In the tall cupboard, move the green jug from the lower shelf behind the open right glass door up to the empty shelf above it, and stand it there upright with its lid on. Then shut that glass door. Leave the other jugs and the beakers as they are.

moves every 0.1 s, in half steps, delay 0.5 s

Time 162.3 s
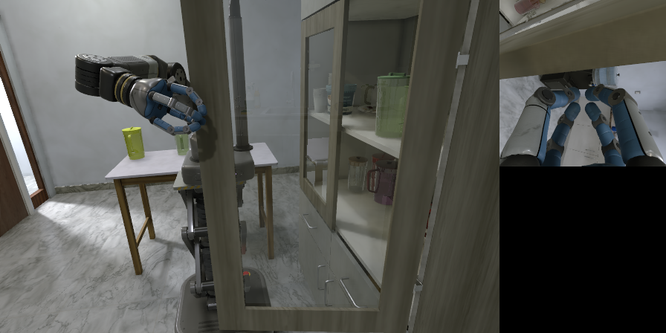C520 R474523376589537472492453412014t500486623i513500623m500513623r487500623e440507458

R513496580522482510500
R515496589524482511500
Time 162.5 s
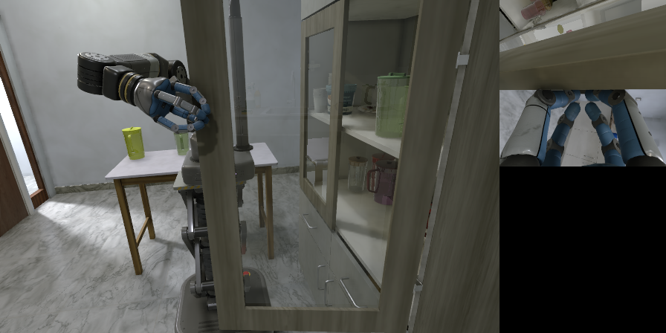C520 R476523380589539477498452412013t500487623i513500623m500513623r487500623e440505459

R518494594524484511500
R520494595522486510500
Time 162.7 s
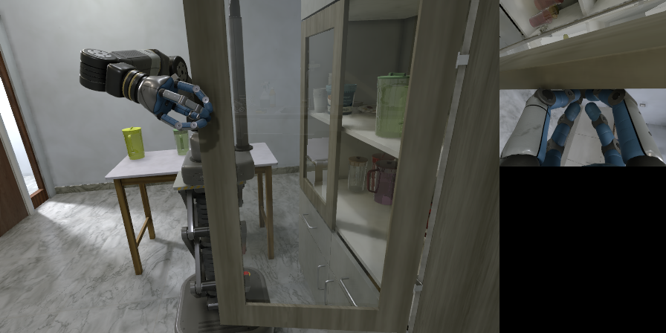C520 R476523385589541483503455411013t500487623i513500623m500513623r487500623e441502461

R522496593520486510500
R527496590518486509500
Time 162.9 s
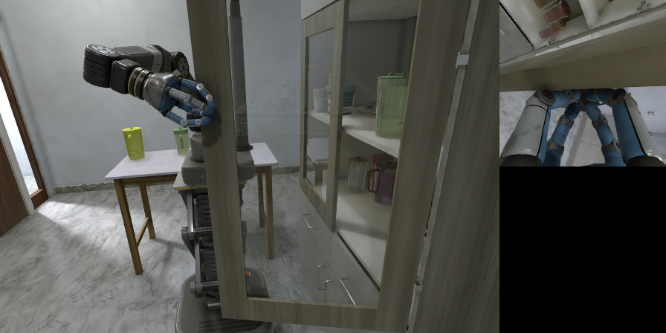C520 R478522392589544490509461408013t500487623i513500623m500513623r487500623e442499464

R531496590518486509500
R536496589514488508500
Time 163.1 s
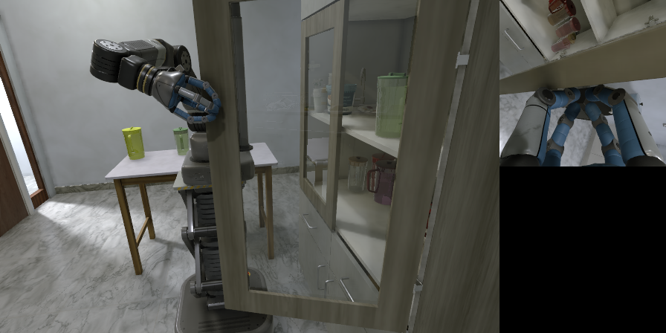C520 R479522401588548500517470406013t500487623i513500623m500513623r487500623e444495468

R540494588511490507500
R543494586509492507500
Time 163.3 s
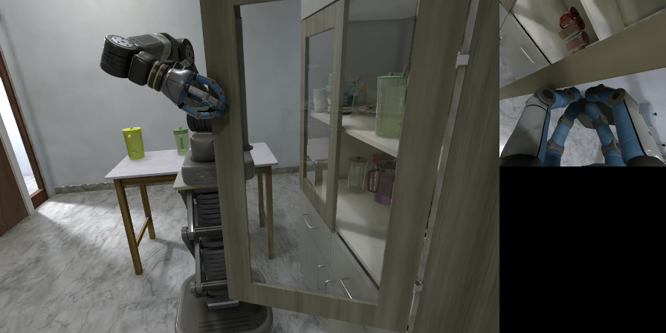C520 R481522412586551509523478405014t500487623i513500623m500513623r487500623e446490474

R546496583509494507500
R551496580507496506500
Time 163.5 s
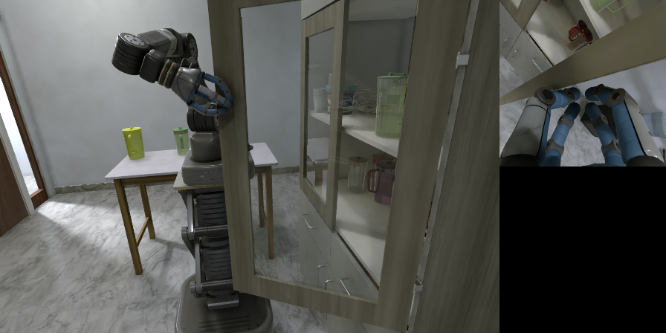C520 R484522422583553516528486405014t500487623i513500623m500513623r487500623e448486479

R554494577505498505500
R558494576503500505500
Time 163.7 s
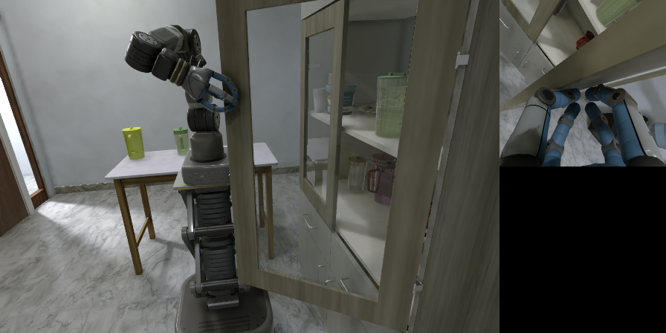C520 R488522431581555523532492406013t500487622i513500623m500513623r487500623e450483485

R560496575503502505500
R563496571501502504500
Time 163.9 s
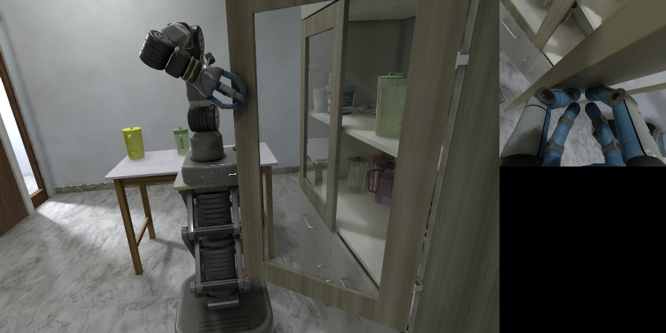C520 R493522440579556527535496406013t500487623i513500623m500513623r487500623e452480492

R565496566499502504500
R568494562498502501500
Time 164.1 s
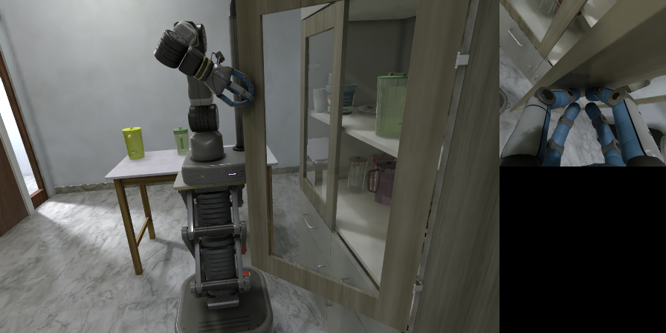C520 R499522449577557529536499407013t500487623i513500623m500513623r487500623e454478499

R572496561496504499500
R573496559497504497500
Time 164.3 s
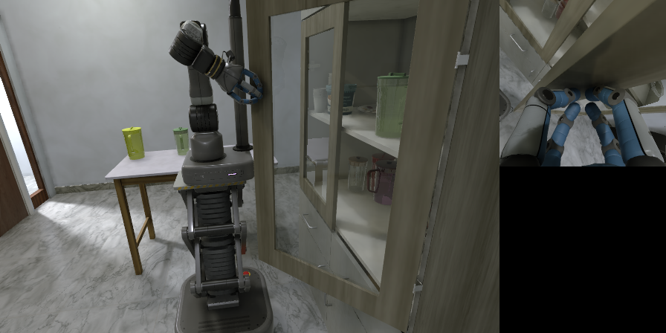C520 R505522457576558530536501407013t500487623i513500623m500513623r487500623e454477506

R576496556495504495500
R578496548496504493500
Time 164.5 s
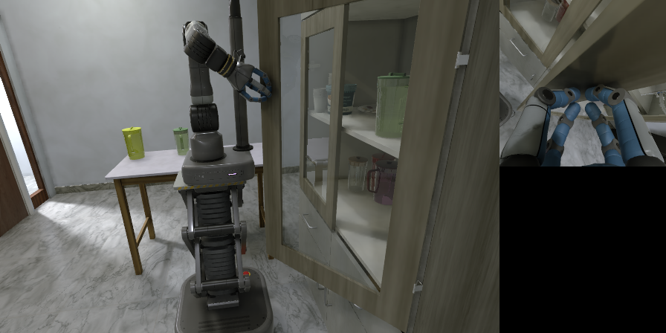C520 R512521465575559530535502407013t500487623i513500623m500513623r487500623e454477513

R579498545496504493500
R576498540496506493500
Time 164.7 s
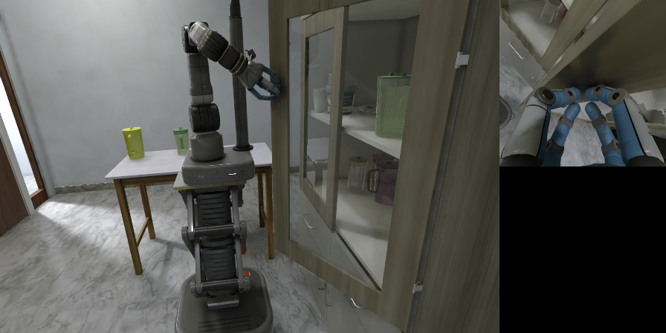C520 R518521470574560529535502406013t500487623i513500623m500513623r487500623e452477517

R573498535496506491500
R569498529498506491500
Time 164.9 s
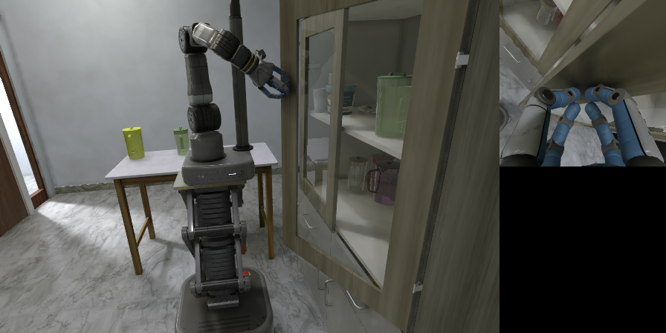C520 R526521476575560527533500406013t500487623i513500623m500513623r487500623e450477520

R564498524498508493500
R559498518498508493500
